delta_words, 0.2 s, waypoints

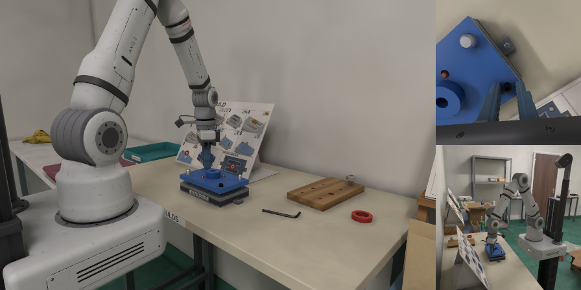R -42 272 957, 0 100 0, -19 0 98, 21. Camera 344, 0 21 98, 100 2 0

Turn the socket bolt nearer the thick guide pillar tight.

R right 0 ccw 1 close 13
